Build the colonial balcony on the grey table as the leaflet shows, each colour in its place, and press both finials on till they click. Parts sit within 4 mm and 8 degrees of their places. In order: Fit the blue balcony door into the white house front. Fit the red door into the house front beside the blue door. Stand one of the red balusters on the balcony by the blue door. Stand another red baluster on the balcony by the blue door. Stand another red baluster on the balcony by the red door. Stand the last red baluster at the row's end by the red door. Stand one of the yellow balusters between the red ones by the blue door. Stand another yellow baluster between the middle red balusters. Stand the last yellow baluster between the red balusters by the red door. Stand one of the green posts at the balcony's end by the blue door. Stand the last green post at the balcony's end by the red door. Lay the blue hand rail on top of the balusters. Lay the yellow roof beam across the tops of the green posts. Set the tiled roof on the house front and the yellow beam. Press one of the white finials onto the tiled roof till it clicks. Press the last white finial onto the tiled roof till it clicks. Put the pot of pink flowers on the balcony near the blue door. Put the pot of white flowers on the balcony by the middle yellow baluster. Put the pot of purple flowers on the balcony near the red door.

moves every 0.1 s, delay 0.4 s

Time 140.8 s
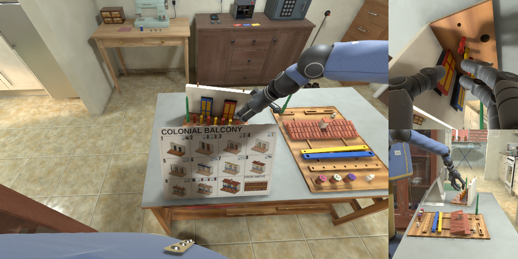C549 R561638394472587541440518422024t500476677i515522678m485522678e664526294

R557499503e518504469
R556501508e514504475
R554504513e509507484
R550506520e505508493
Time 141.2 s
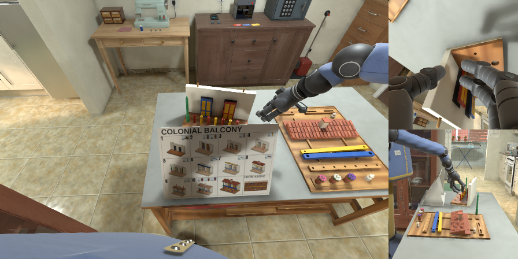C549 R585637394472587541439517422024t500476677i515522678m485522678e674527279

R546510528e500509504
R540513534e494511516
R534516537e491513522
R528516536e489514525
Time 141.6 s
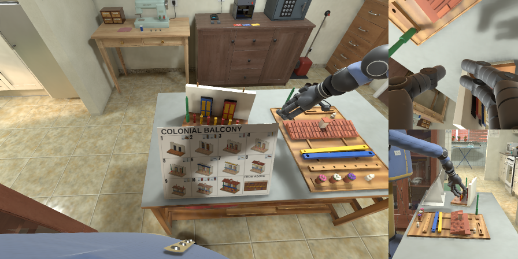C549 R608639399472587540440517422024t500476677i515522678m485522678e678529271

R520515531e488513525
R512514523
R502513514
R497509506
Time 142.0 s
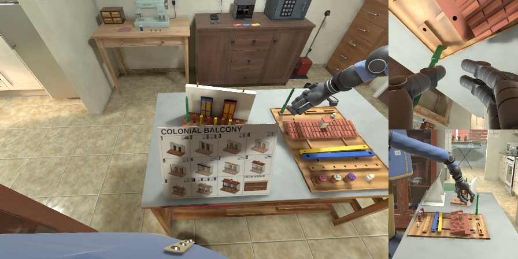C549 R624646414472587540440516422024t500476677i515522678m485522678e675533279

R496504502
hold
R499498500500500500500
hold
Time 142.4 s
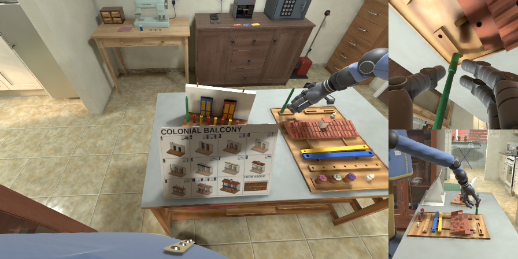C549 R627652421472587540440517422024t500476677i515522678m485522678e672536285

hold
R496507504
R493515509
R492518510
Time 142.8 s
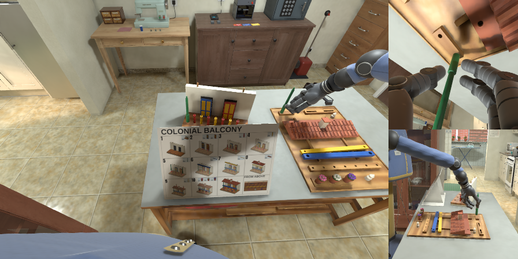C549 R627652422472587540440517422024t500476677i515522678m485522678e671537285

R494514507
R496506503
hold
hold
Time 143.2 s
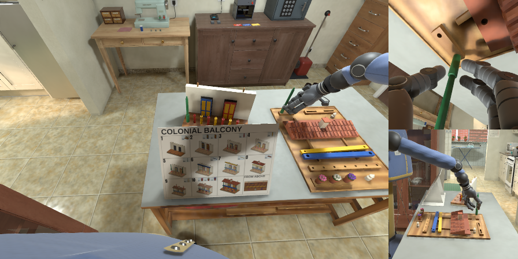C549 R625657425472587540440517422024t500476677i515522678m485522678e669540289

hold
hold
hold
Rt500505500i500496500m500495500
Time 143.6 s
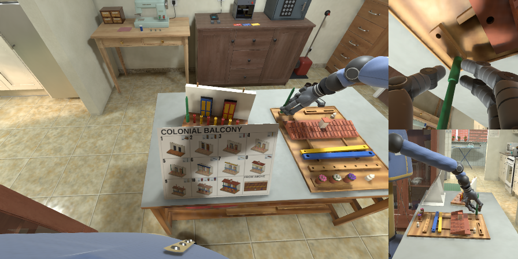C549 R624659426472587540440517422024t500476677i515522678m485522678e669541290

hold
Rt500505500i500495500m500495500
Rt500505500i500495500m500495500
Rt500505500i500495500m500495500
Rt500499500i500495500m500499500
R499499499t500499500i500495500
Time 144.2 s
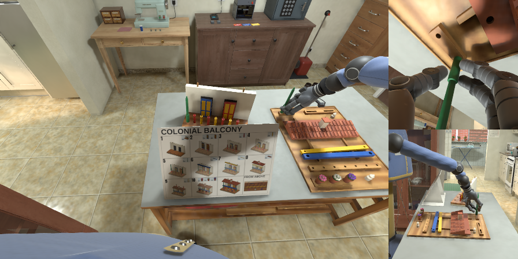C549 R624659426472587540440517422015t500481677i515518678m485518678e669541290

Ri500495500
Ri500495500
Rt500502499i500500499m500498499
Rt500506498i500499499m500495498
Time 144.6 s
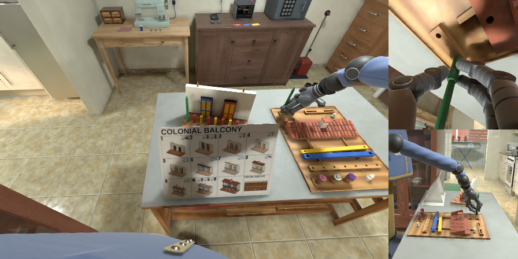C549 R624659426472587540440517422011t500481677i515512678m485517679e669541290

Rt500508497i500497498m500493498
R499498500m500493498
R499497500i500497499
R499491500m500492497
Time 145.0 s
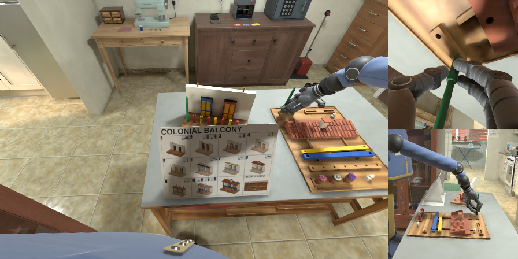C549 R624660426472587540440517422008t500482677i515509677m485516678e669542290

R499483500t500506498m500491497
R496474498e500487498
R490468494i500499500e500483497
R480466489
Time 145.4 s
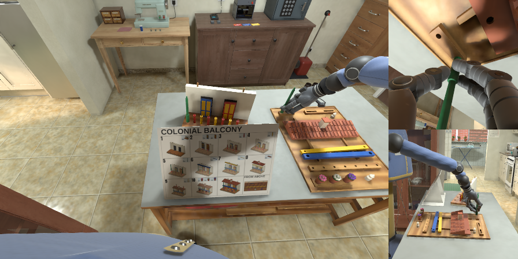C549 R624658426472587540440517422005t500484676i515507676m485516679e669541290

R469471483t500506498i500499500
R460476478m500490497
R455483476t500507497i500498499m500490496
R454489475m500489496e500494498
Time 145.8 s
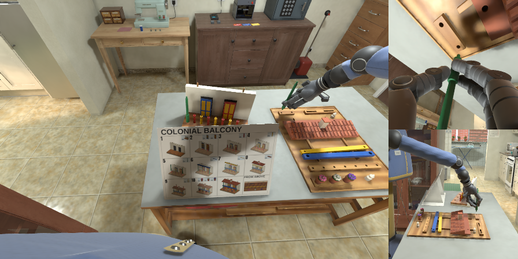C549 R621647424473587541439517422004t500484676i515506676m485516679e670534287

R453493475t500508497i500498499e499495500
R453495475e498496502
R452496474
R453498474
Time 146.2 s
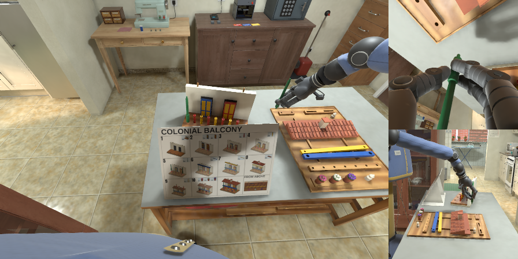C549 R603640414473587541439517422003t500485676i515504675m485516679e671530284

R453501474
R455506475e494505511
R459511478e493507513
R467516482e494511512
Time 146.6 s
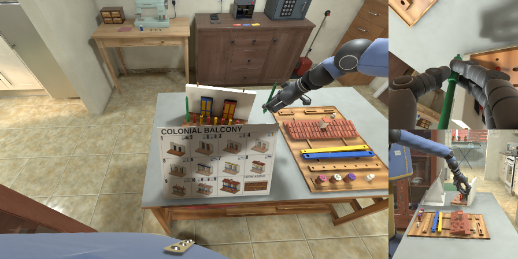C549 R584638403473587541439517422002t500485676i515503675m485516679e670528286

R475521486e496515510
R484520491e497513507
R493516496
R498510498
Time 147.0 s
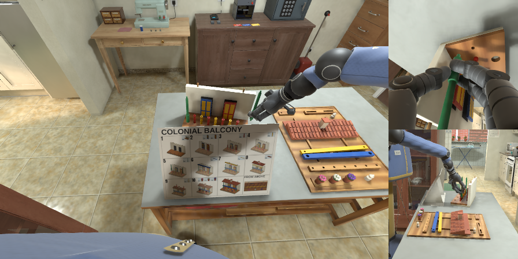C549 R567643394473587541439517422002t500485676i515503675m485516679e667530291

R499503499
hold
Rm500488495
hold
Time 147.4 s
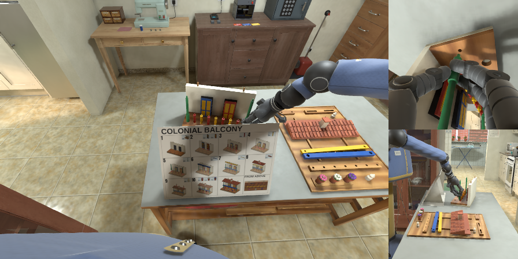C549 R563650392472587540440517422002t500485676i515503675m485516679e666534294

hold
R499499500
R499501500
R499503499500500501500
R500504499
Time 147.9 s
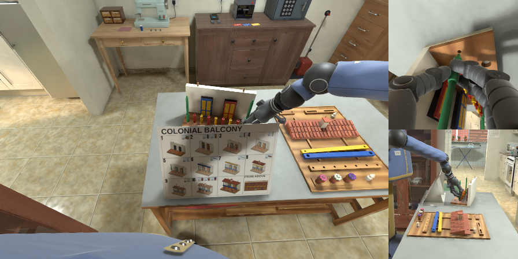C549 R563650392472587540440517422002t500485676i515503675m485516679e666534294

R500505500
R499505500
R498505499
R498504499
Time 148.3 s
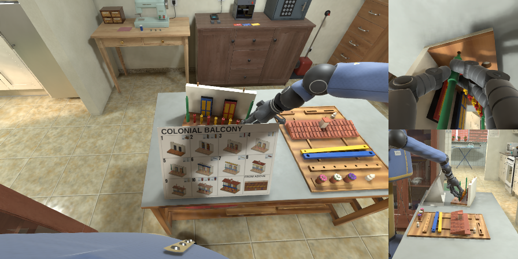C549 R564652392471587540439516422002t500485676i515503675m485516679e666535293

R498504499
R499504499
R499505499
R499503500
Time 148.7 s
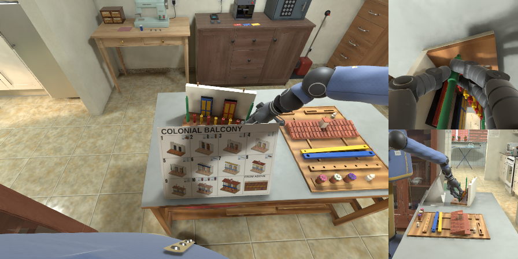C549 R564654392471587540439516422002t500485676i515503675m485516678e666537294

hold
hold
Rt500506498
Rt500503499m500494498
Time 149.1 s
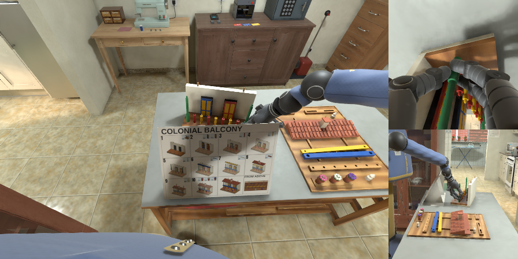C549 R563657392471587540439516422002t500485676i515503675m485516678e666539294

Rt500500499m500501500
Rt500499500i500502500m500502500
Rt500497500i500504500m500503500
Rt500496500i500505500m500503500
Rt500491500i500515501m500508499
